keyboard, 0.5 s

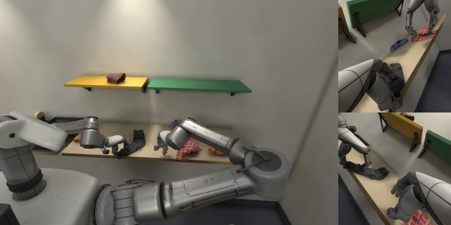R -26 554 743, -9 95 29, -30 -31 90, 38, tips 14 24 134, 25 78 136, 6 78 135, -11 79 131. L -242 612 774, 16 96 22, -56 27 -78, 51, tips 13 -17 134, 25 -84 135, 6 -85 136, -12 -84 131. Base. Camera 622, 1 42 91, 100 -2 0

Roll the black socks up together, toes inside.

R> x1 L> d1 r7 w2 k9 j7 x1 middle 0 1 -1
